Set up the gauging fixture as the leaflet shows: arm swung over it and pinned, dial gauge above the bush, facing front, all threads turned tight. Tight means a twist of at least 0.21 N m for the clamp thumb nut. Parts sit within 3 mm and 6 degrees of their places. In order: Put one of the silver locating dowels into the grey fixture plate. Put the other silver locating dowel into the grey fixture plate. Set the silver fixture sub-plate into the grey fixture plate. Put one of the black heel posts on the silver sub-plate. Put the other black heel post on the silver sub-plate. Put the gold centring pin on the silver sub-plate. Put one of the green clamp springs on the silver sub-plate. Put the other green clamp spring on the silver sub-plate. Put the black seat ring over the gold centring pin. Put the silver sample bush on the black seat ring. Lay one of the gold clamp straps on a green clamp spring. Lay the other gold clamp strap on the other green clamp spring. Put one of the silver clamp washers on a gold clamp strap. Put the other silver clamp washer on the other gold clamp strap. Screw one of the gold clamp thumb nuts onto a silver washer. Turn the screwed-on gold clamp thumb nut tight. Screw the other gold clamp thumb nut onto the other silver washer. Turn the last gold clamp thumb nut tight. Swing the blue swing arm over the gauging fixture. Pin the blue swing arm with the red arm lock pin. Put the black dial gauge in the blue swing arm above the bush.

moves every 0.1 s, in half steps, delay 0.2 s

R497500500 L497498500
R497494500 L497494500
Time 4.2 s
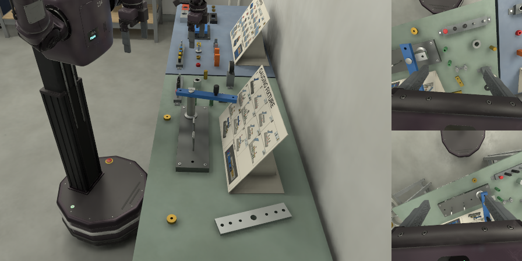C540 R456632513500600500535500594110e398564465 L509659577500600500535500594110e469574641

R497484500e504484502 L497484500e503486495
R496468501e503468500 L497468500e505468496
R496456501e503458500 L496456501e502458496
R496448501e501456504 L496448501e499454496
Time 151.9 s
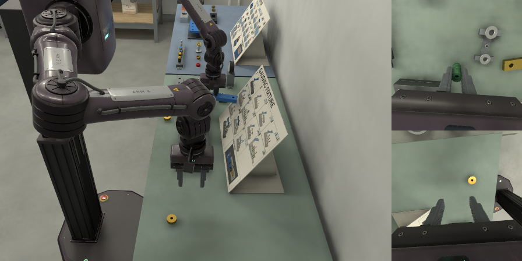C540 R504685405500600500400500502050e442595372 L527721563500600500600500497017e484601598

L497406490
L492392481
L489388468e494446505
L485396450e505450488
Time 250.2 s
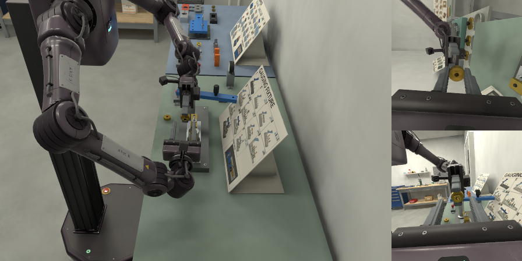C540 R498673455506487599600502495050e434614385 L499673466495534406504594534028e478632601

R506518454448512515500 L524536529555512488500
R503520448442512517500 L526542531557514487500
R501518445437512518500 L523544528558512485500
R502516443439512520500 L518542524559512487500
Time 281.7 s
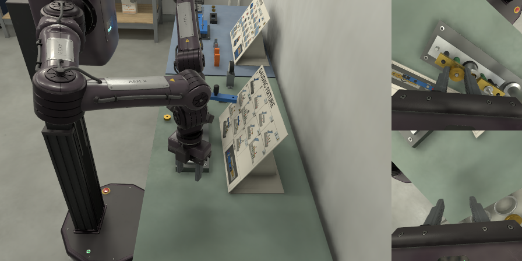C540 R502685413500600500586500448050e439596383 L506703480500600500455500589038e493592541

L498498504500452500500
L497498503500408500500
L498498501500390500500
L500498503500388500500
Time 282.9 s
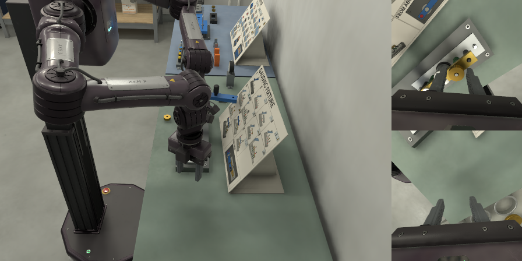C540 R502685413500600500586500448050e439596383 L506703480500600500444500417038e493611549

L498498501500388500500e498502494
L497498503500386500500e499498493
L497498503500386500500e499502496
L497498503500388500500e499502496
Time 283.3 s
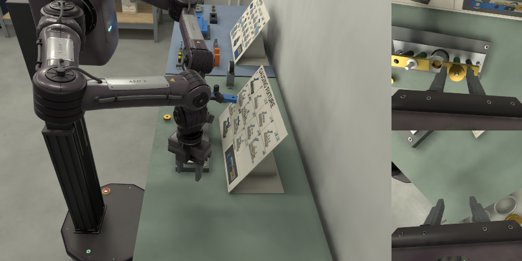C540 R502685413500600500586500448050e439595383 L506703480500600500526500403038e493611549

L497500503500388500500e498504494
L497498503500388500500e498502494
L497498503500388500500e499496493
L500498503500388500500e499498496
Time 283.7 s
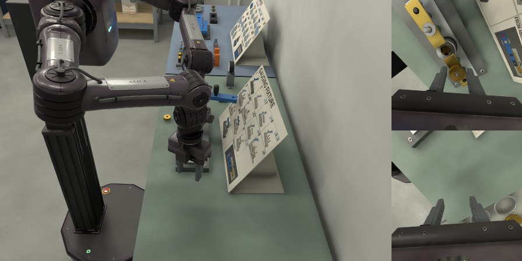C540 R502685414500600500586500448050e439596383 L506703480500600500590500457038e493612549

L498498501500388500500e498502494
L497498503500386500500e498502494
L497498503500386500500e498502494
L497500503500388500462e498498494
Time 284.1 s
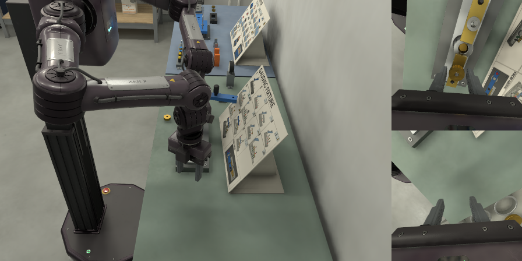C540 R502685413500600500586500448050e439596383 L506703480500600500592500540038e493611549

L497500503500388500500
L497498503500396500500
L498498504500434500500
hold
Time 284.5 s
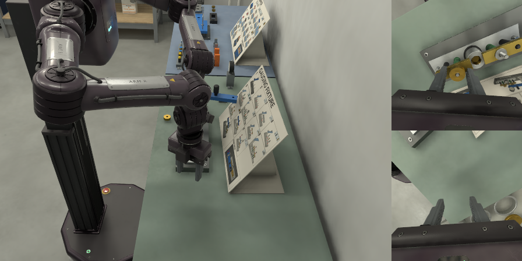C540 R502685413500600500586500448050e439595383 L506703480500600500532500595031e493614549

hold
hold
L497498503500500500500
hold
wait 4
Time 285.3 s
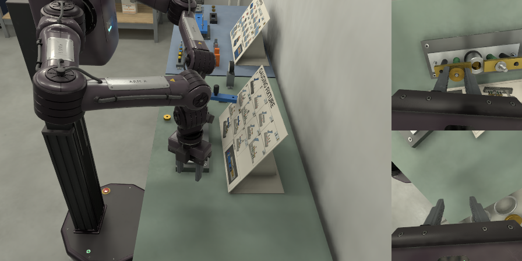C540 R502685413500600500586500448050e439595383 L506703480500600500522500597028e492615549

hold
L496498501500534500500e502486493
L496498501500570500500
L496498501500582500500
L496498501500582500500
L496498501500582500500e502474490
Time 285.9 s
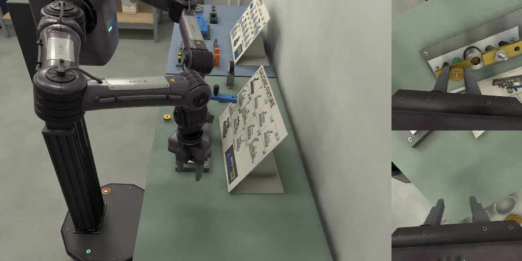C540 R502685414500600500586500448050e439596383 L506703480500600500560500580028e493611549

L496498501500582500500
L496498501500582500500
L496498501498582501500
L496496501498582501500
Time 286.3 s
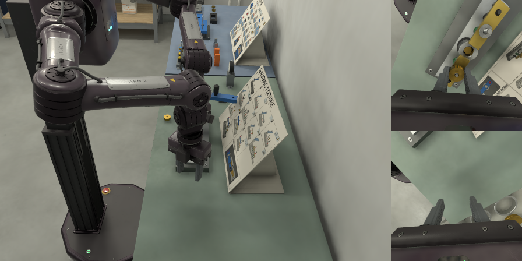C540 R502685414500600500586500448050e439595383 L506703480500600500595500530028e494606547

L496496501500582500500e500472484
L496496501500582500500
L496496501500582500500
L496496501500580500500
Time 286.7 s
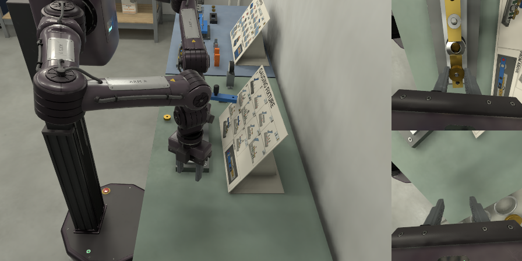C540 R502685414500600500586500448050e439596383 L506703480500600500595500468028e494601546

L496496501500580500500
L496496501500582500500
L496496501500582500500
L494496502500582500500e498492488
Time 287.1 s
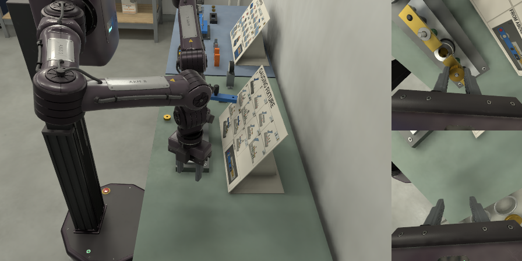C540 R502685413500600500586500448050e438596383 L506703480500600500559500419028e494596543

L494496502500582500500e499504496
L494496502500582500500e499508498
L494496502500580500500
L494496502500560500500e498502494
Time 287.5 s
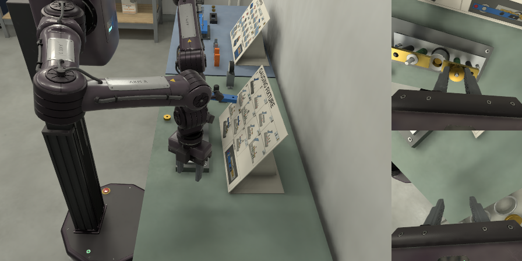C540 R502685413500600500586500448050e439595383 L506703480500600500501500400028e494595543

L494496502500540500500
L494496502500530500500e499508498
L494496502500528500500
L494496502501528502500
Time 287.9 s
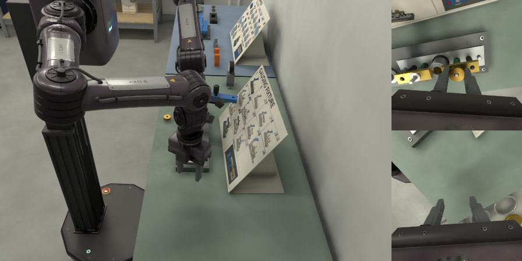C540 R502685413500600500586500448050e439596383 L506703480500600500466500406028e494595543

L494496502501528502500e496504493
L497498503499492498500e499502498
Le501500494
hold
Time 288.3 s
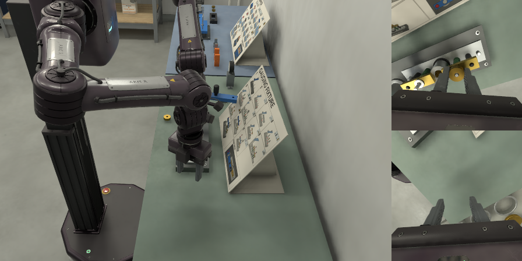C540 R502685413500600500586500448050e438596383 L506703480500600500457500410028e494595543

L497498503500500500500
hold
L497498503500506500500
L497498503500522500500e499506496
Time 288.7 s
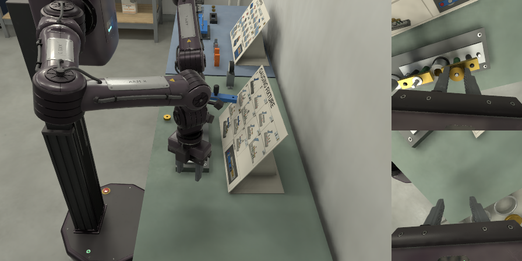C540 R502685413500600500586500448050e439596383 L506703480501600500460500408028e494595543

L497498503500538500500e499508498
L497498503500546500500
L497498503500542500500
L497498503500524500500
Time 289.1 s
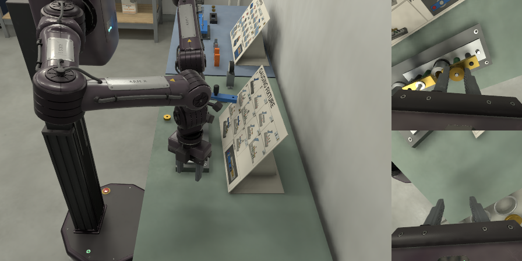C540 R502685414500600500586500448050e439596383 L506703480500600500440500420028e494595543

hold
hold
L497498503500526500500e500510497
L498498501500546500511
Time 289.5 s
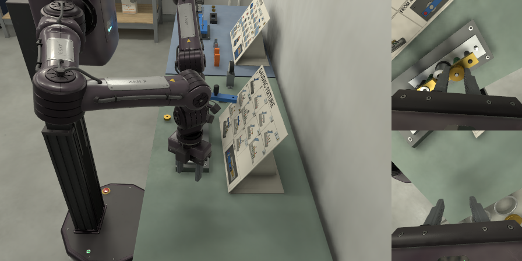C540 R502685413500600500586500448050e439596383 L506703480500600500433500426028e494594543

L498498501500534500500
L498498501500514500500
hold
hold
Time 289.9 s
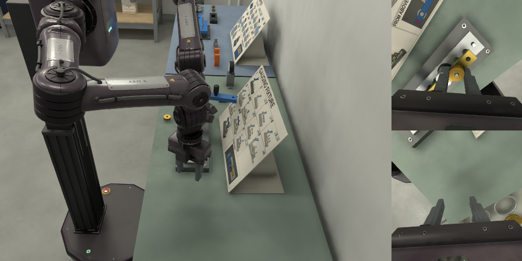C540 R502685414500600500586500448050e439596383 L506703480500600500419500441028e494594543

L498498504
L498496504
L498482504
L497466503500500500508
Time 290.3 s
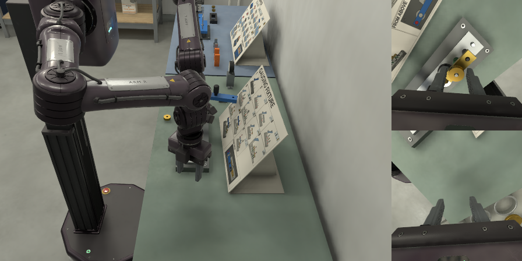C540 R502685413500600500586500448050e439596383 L506703480500600500419500442039e494594543

L497462503500496500500
L495464504500490500500
L495460504500484500500
L494456508499478498500
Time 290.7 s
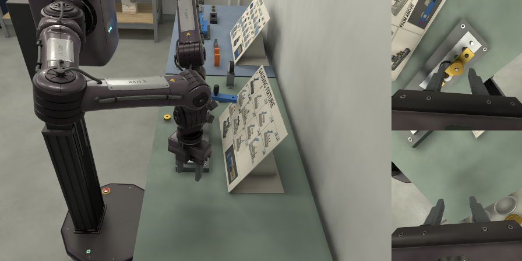C540 R502685413500600500586500448050e439596383 L506696480500600500420500439047e494590544

L489456509499470498500
L483458511499462498500
L477466514499454498500
L476474518499446498500
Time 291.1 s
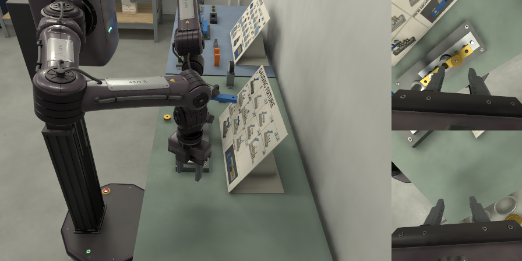C540 R502685414500600500586500448050e439596383 L504686481501600499436500423047e496586549

L471484522499442498500e503492516
L468492524497440497500e503494516
L464500525497440497500e504504517
L458508527496438498500e502500512
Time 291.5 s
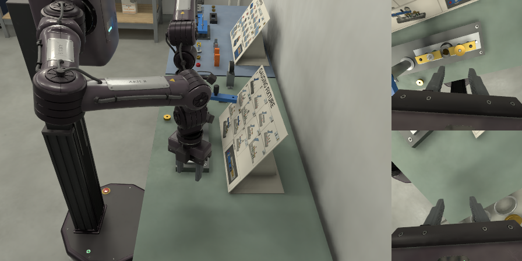C540 R502685413500600500586500448050e439596383 L498682485504600498474500403047e497585555

L459514529496438498500e502504512
L461518528496438498500
L462520529494438499500
L466520531494440499500
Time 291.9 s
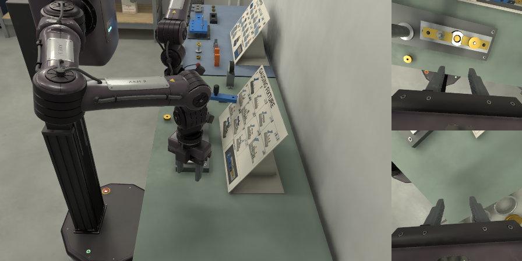C540 R502685413500600500586500448050e439596383 L490685491506600498521497402047e497587558

L469522534496440498500
L471522537496438498500e503522519
L472522539493438498500e503504519
L475522539493440498500e503502519
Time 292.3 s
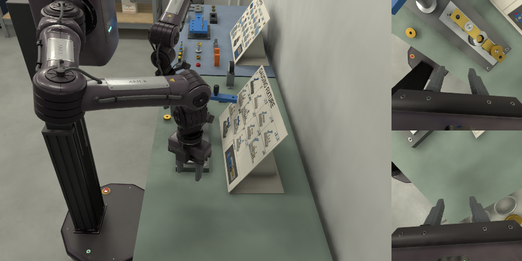C540 R502685414500600500586500448050e439596383 L483690498509600497563493423047e498593564

L481524542493440501500
L483524545493438501500
L487522547492438499500
L490522547492440499500
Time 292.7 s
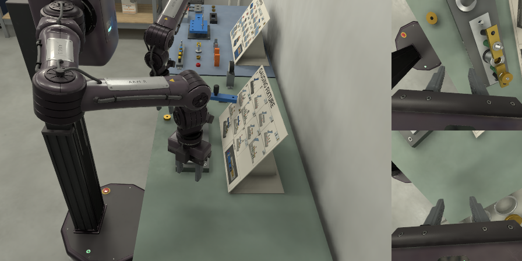C540 R502685413500600500586500448050e439596383 L479696506511599496591489460047e498597570

L494522546492440499500
L497520547492440499500e490518545
L499520545492440499500
L502522546492440499500
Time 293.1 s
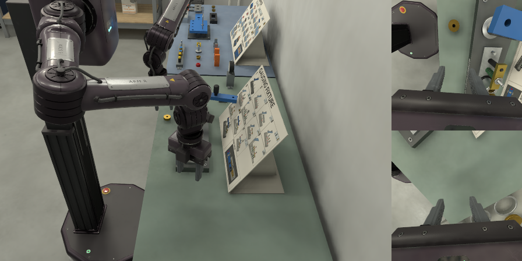C540 R502685414500600500586500448050e439596383 L478701516513599495599487506047e497602581

L502524546490438501500
L500524544489440499500e473534559
L498526541489440499500e474532556
L498526535489440499500
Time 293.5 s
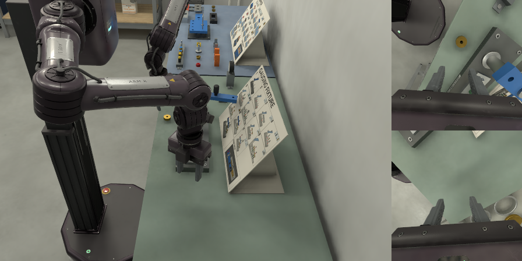C540 R502685413500600500586500448050e439596383 L478706526516599495585489551047e492609593

L500526528490444501500
L501526523490448501500
L500524518490456501500
L499522514492462499500
